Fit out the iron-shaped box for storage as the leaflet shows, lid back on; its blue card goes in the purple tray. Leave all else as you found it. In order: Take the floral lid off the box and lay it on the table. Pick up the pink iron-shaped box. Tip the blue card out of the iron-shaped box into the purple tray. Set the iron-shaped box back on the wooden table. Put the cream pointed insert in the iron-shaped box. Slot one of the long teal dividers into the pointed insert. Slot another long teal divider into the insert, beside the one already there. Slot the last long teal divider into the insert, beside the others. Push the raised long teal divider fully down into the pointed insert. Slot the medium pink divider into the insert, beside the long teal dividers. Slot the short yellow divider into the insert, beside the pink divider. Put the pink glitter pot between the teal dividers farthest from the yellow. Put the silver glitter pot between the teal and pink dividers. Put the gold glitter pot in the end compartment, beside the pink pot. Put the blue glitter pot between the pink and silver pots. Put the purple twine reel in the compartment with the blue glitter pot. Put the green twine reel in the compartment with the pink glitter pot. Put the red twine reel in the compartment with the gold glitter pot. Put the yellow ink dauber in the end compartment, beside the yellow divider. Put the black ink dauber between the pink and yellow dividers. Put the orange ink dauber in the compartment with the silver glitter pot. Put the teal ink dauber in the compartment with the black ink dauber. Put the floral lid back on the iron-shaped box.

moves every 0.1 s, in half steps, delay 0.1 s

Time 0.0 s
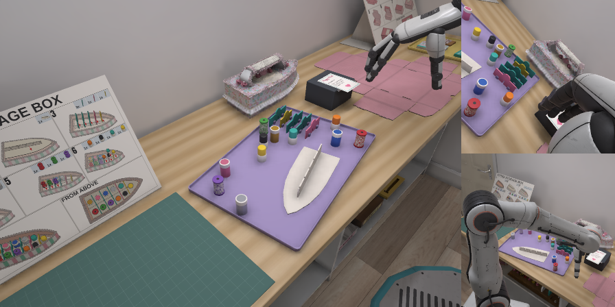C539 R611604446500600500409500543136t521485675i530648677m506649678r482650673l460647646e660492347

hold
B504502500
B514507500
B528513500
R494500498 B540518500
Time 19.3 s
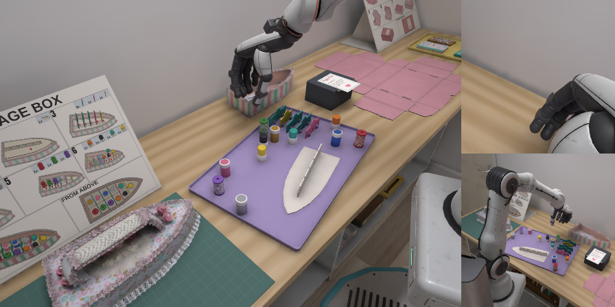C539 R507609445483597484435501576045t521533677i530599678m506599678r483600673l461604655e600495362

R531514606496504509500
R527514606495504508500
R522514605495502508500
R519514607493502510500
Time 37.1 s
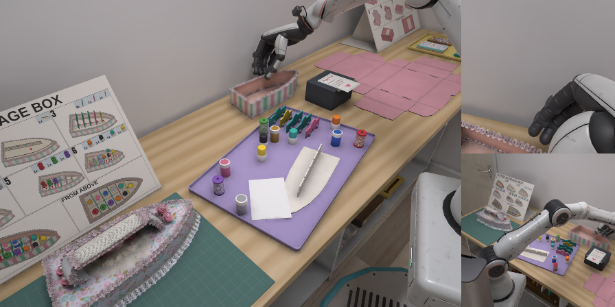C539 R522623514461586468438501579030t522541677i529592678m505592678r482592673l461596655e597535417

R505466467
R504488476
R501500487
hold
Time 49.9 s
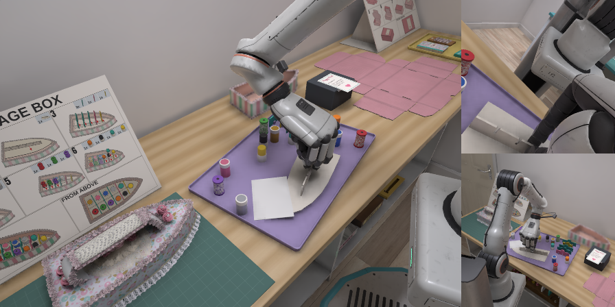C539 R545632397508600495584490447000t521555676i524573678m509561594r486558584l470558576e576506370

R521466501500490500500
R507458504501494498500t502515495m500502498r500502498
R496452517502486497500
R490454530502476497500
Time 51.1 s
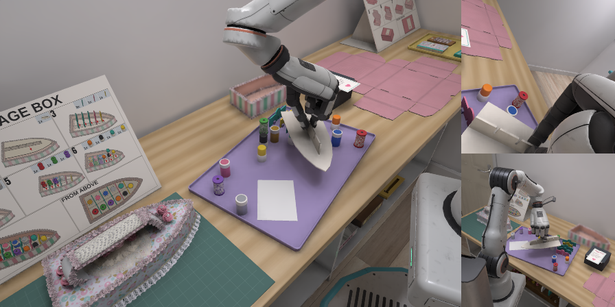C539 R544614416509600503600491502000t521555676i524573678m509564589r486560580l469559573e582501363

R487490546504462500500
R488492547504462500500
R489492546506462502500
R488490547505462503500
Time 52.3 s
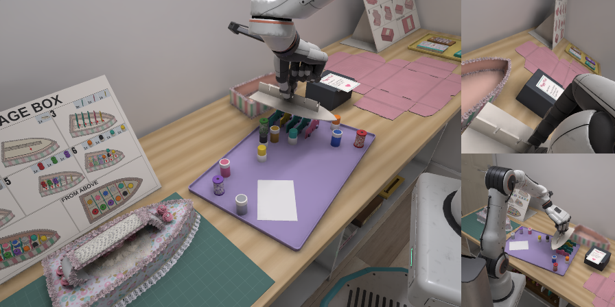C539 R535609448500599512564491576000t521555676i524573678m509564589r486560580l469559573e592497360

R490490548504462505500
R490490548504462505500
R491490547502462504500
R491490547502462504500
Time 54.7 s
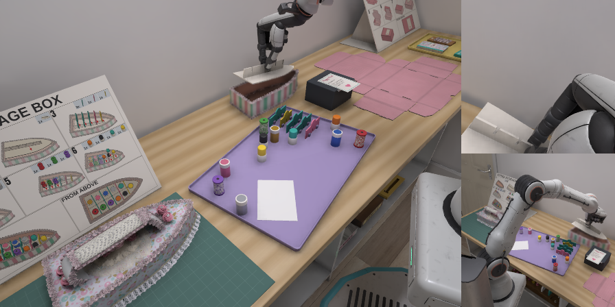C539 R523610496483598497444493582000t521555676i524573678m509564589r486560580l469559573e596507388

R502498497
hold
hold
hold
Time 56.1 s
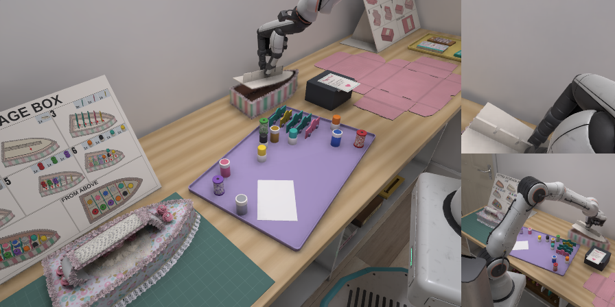C539 R523616497481598496446493584000t521555676i524573678m509564589r486560580l469559573e595509391

R508536505501500498500
R506532502504500498500
R500526496505500496500
R497520493506500494500
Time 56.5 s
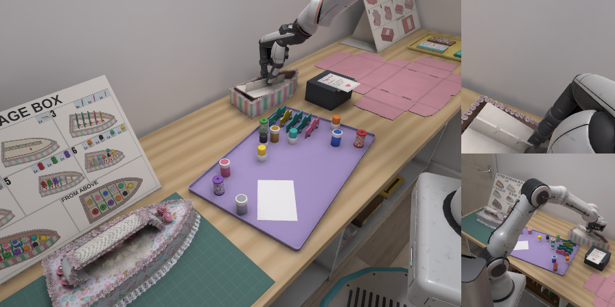C539 R525625498482598496445493584000t521555676i524573678m509564589r486560580l469559573e594511394

R497516493507500493500
R499516494507500493500
R496512495506500494500
R496512495504500493500
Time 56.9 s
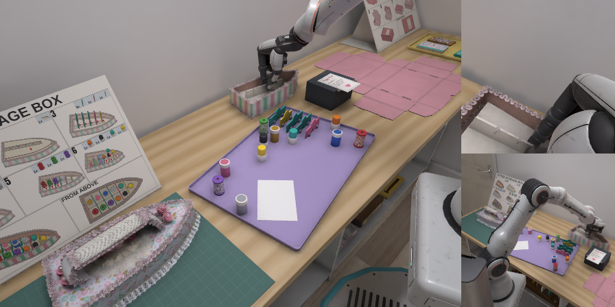C539 R524629498487599501445492583000t521555676i524573678m509564589r486560580l469559573e593512394

R499512494504500493500
R499512494506500494500
R499510494505500496500
R497508493505500496500t503516495i502487495r499501499
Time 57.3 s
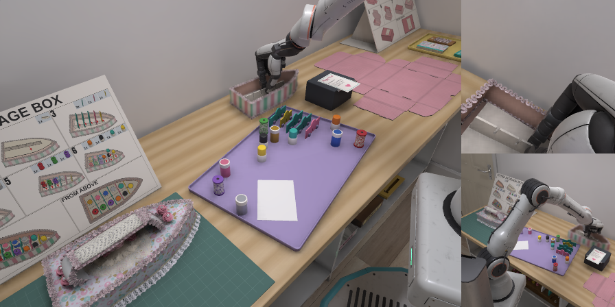C539 R524632497491600504445492583000t521555676i524573678m509564589r486560580l469559573e591513394

R498508496505500496500
R499504497502500497500
hold
hold
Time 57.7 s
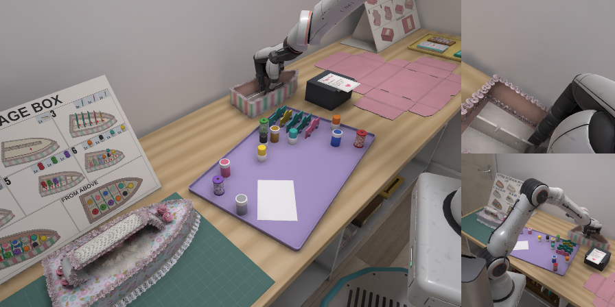C539 R523635497494600507444491583000t522555676i523574678m509564589r485561580l469559573e590513394

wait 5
Rt501508497i501492497
R502498497t500501500i500499500
Rt500499500i500501500
Rt500498500i500501500
Rt500498500i499505501
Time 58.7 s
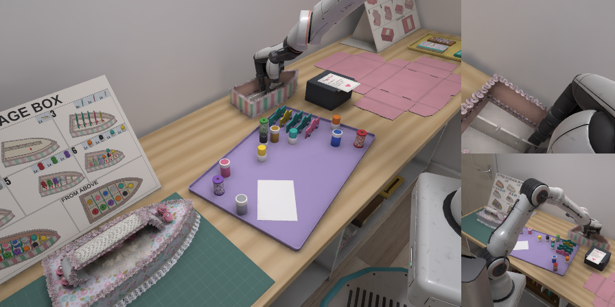C539 R523634497494600507444491583000t521554677i523576679m509564589r485561580l469559573e590513394

R501500498t500499499i499505500
Rt500495500i498513500m500499505r500498503l500499502
Rt500494500i499507499m500499508r500497509l500499505
Rt500496500i499509499m500499505r500499507l500498505
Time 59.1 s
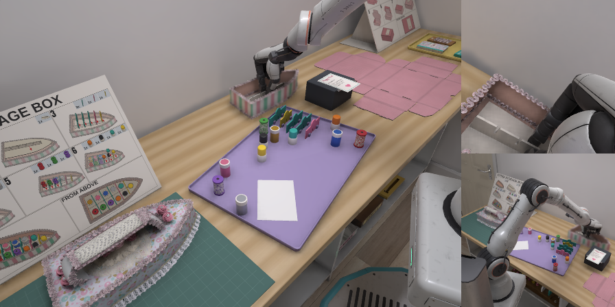C539 R523635497494600507444491583000t521551676i523577679m509563590r485560580l469559573e590513394

Rt500501500i500503500m500499509r500499504l501498507
R501488498t500503500m500499507r500500503l501498505
R503470499m500500507l501499505
R503444495r500500503l501499503
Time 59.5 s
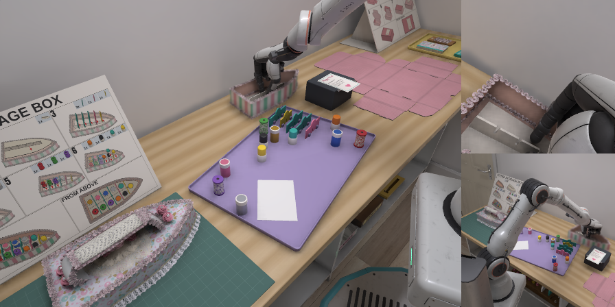C539 R523634497494600507444491583003t521548677i523584678m509562602r486558588l469556581e590513394

R503422488m500500502r500500503l501500502
R507424467500494500500r500500503
R516448432501486498500r500500503
R521478402501480498500r500499502l500500501
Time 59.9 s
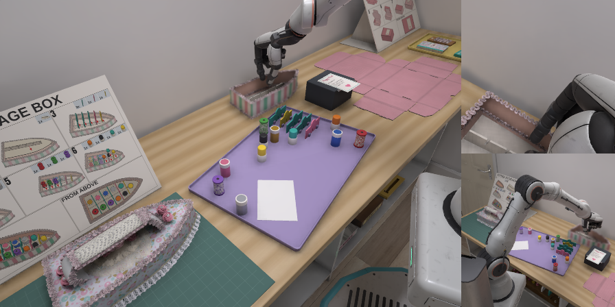C539 R524620494494600507443490582002t521550677i523584679m509562605r486558592l470556584e593507387

R520498392500478500500
R521510394498480499500
R520524403498482499500
R516534427497484501500
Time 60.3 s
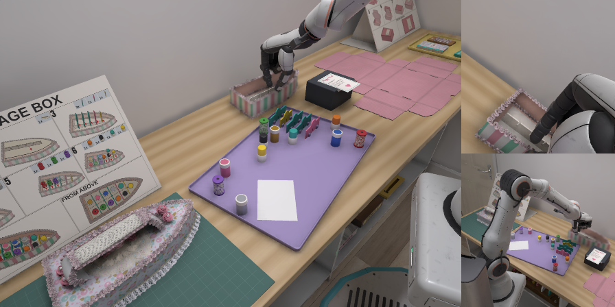C539 R528618473493599509432489573002t521549677i523584678m509562605r486557594l469556585e600498372

R511542462
R505538484
R502522494
hold
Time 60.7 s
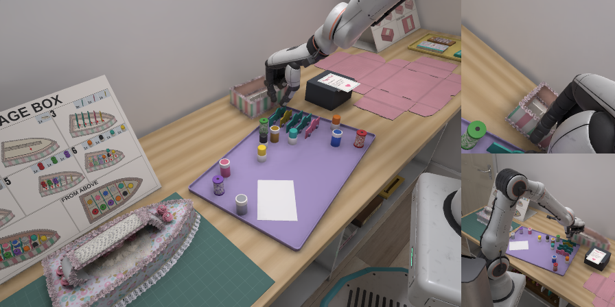C539 R530625463492599508427489568002t521549677i523584678m509562605r486557594l469556585e601497371

hold
hold
hold
hold
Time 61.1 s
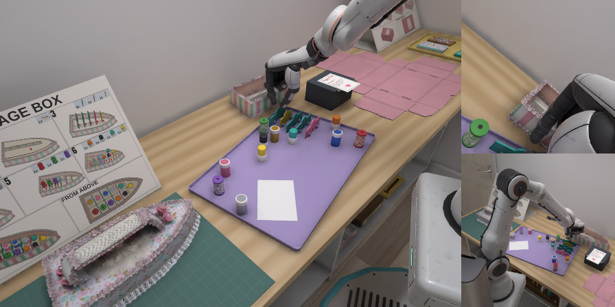C539 R530626463492599507427490568002t521549677i523584678m509562605r486557594l469556585e601498371

hold
R499500497
hold
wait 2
R500508500
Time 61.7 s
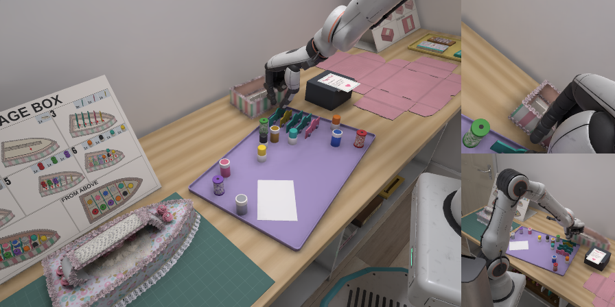C539 R530626462492599507427490568002t521549677i523584678m509562605r486557594l469556585e601498371

R500518500500498500500
R500524500
R502520501
hold
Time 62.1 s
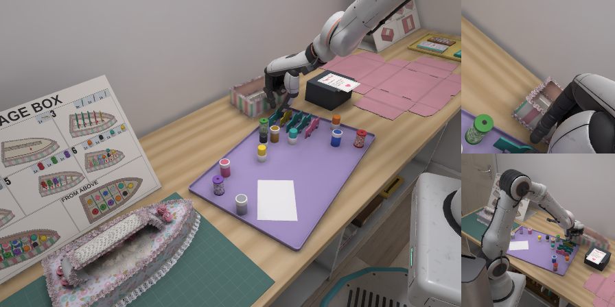C539 R530630463492599507426490567002t521549677i523584678m509562605r486557594l469556585e600499373

R501502498
hold
hold
Rt500502500i500496500
Rt500504500i500494500
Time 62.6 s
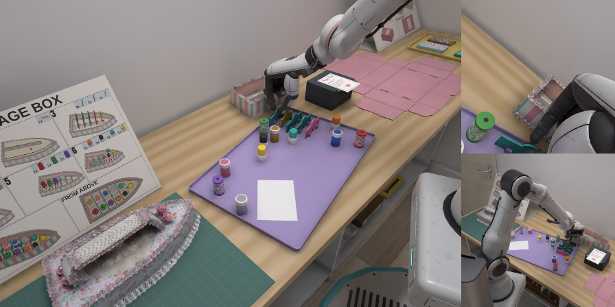C539 R530631463492599507427490567001t521550676i523584678m509562605r486557594l469556585e599499374

Rt500504500i500494500
Rt500504500i501493500
Rt500504500
Rt500504500
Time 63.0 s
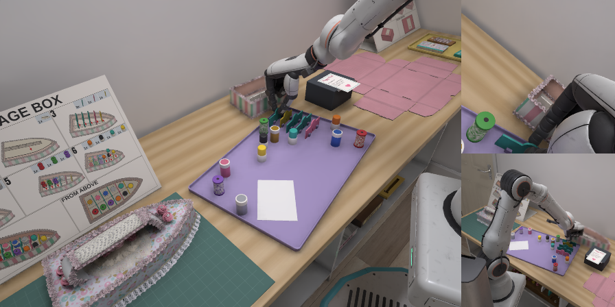C539 R530631463492599507427490567000t521554676i523578679m509562605r486557594l469556585e599499374

Rt500502499i501495498
Rt501507497i502490496m500500497r500501497l501500497
Rt501511496i502486495m500499495r500500496l501501496
Rt501513496r500500496
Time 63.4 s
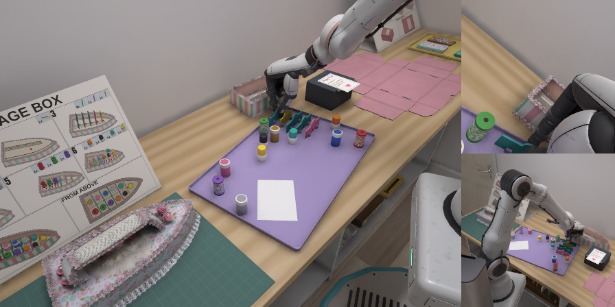C539 R530631463492599507427490567000t521555677i524575678m509562605r486557593l470556584e599499374

Rt501512496m500500495r500500496l501501496
Rm500500495r500500496
R501494498r500501496l501501497
R501478498m500500496r500501496l500501497
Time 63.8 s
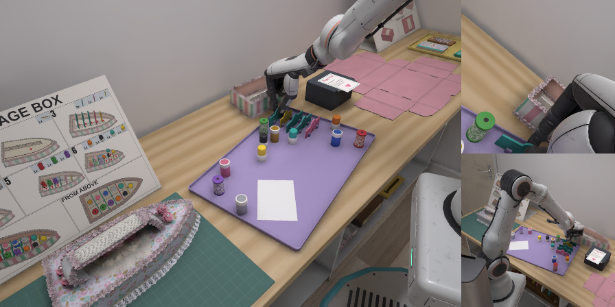C539 R530631463492599507427490567000t521556676i523574678m509561598r486557588l470557579e599499374

R500460500m500500496r500501496l500501497
R499444509500502500500
R499438516500504500500m500501496r500501496l500501497
R498436529500508500500
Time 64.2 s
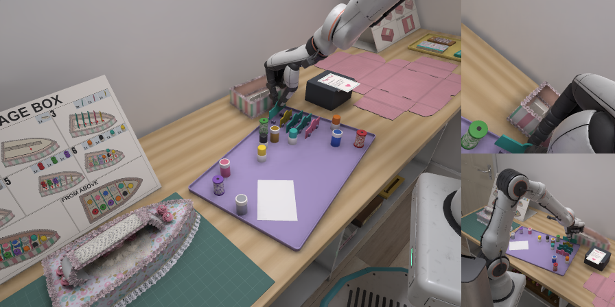C539 R530623463492599507427490567000t521556676i523574678m509561593r486558583l470558576e601497371

R497436546500514500500
R496440557498516499500m500502498r499502498l500501499
R493442567500520500500
R493444569501522498500
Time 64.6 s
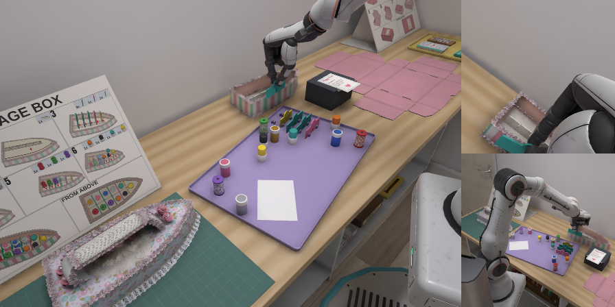C539 R529610473493600507433490574000t521556676i523574678m509563590r486559580l469559573e602497369

R492462549501520498500
R494478532503520499500
R493488522503520499500
R492488519502518501500
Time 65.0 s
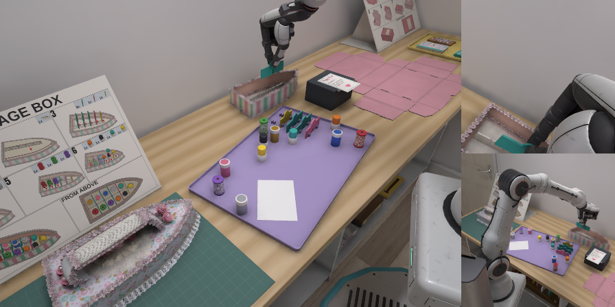C539 R527602485495600508446491583000t521556676i523574678m509564589r485560580l469560573e600498373

R493492515502518501500
R495496508501518498500
R494498506501518498500
R493498507500522500500
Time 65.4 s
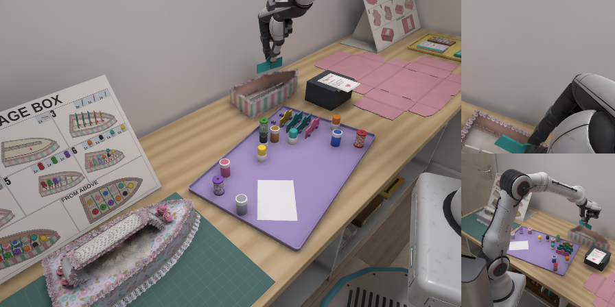C539 R526600489496600508458491590000t521556676i523574678m509564589r485560580l469560573e598499374

R490500508500528500500
R488502507501534498500
R486506503503538499500
R486508503503538499500
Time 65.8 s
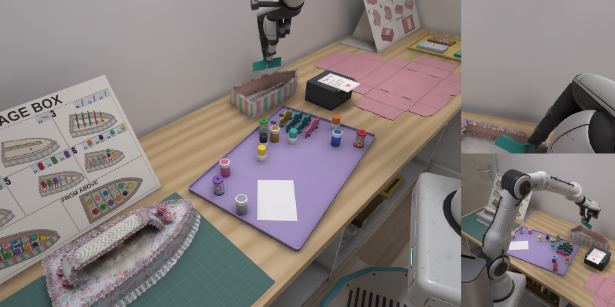C539 R524600491497600509478491597000t521556676i523574678m509564589r485560580l469560573e594501375

R486510500501538498500
R485510497501538498500
R487514494501538498500
R487516494498538499500
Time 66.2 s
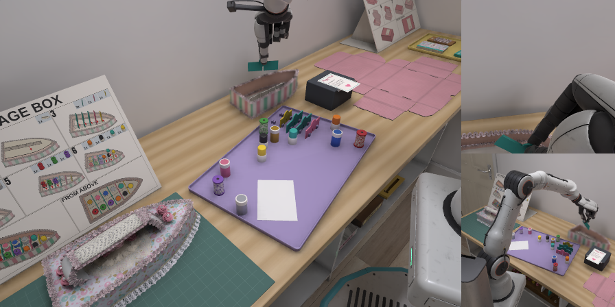C539 R520602491500599510507490599000t521556676i523574678m509564589r485560580l469560573e587505378

R485516493498538499500
R487516491498538499500
R488518490498538499500
R489518491499536497500
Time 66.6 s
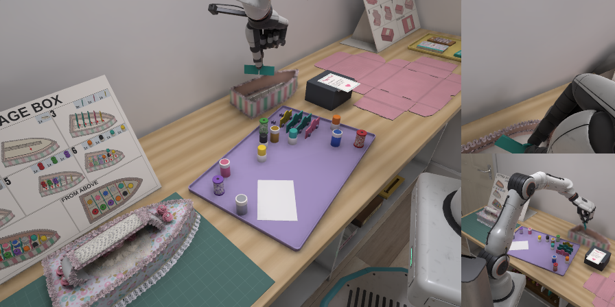C539 R518606491503600510535490593000t521556676i523574678m509564589r485560580l469560573e578511382

R488520490499536497500
R488520490498536499500t502512496i502488496r500501499
R486522489498538499500
R488520490498538499500
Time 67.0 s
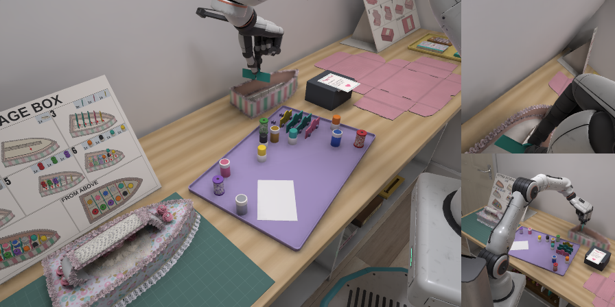C539 R515609489506599509560490580000t521556676i523574679m509564589r486560579l469560573e569519387

R488520490498534499500
R490518489498530499500
R492514490498522499500
R495510492497516501500
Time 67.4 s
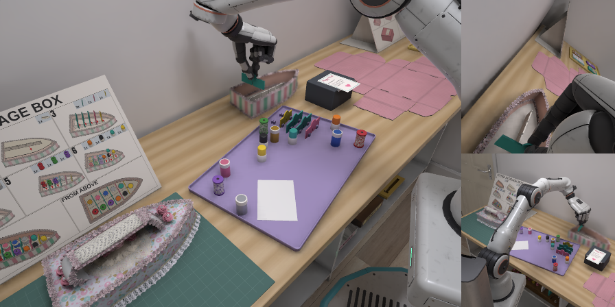C539 R512613487508599507578489561000t521556676i523574679m509564589r486561579l469560573e561531392

hold
hold
hold
R501500498
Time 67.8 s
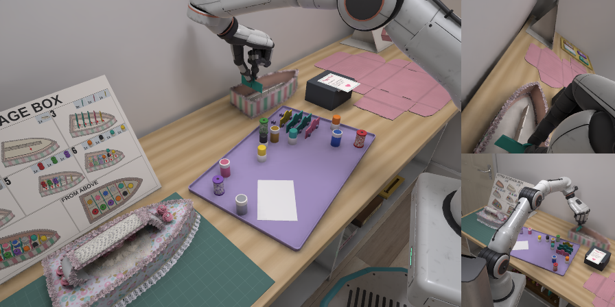C539 R511615486508599505583490556000t521556676i523574679m509564589r486561579l469560573e559535393

hold
R501500498501502498500
R501502498503502495500
R501510498502502497500
